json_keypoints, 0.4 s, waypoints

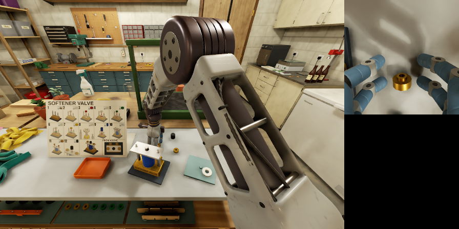R 799 282 21, 0 1 -100, 98 -21 0, 45, tips 18 -31 147, 18 30 147, -18 30 147, -18 -30 147. Camera 288 190 551, 84 0 -54, 0 -100 0
{"arm": {"points": [798.8, 281.3, 140.7, 767.8, 288.8, 20.6, 831.0, 275.0, 20.8], "thumb": [18.4, -30.6, 146.8], "index": [18.4, 30.0, 146.8], "middle": [-18.4, 30.4, 146.6], "ring": [-18.4, -30.5, 146.5]}}

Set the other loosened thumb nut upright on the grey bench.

{"arm": {"points": [798.6, 281.2, 178.5, 767.3, 288.8, 58.4, 831.2, 274.8, 58.6], "thumb": [18.4, -31.0, 146.9], "index": [18.4, 30.3, 147.0], "middle": [-18.4, 30.3, 146.7], "ring": [-18.4, -30.4, 146.3]}}
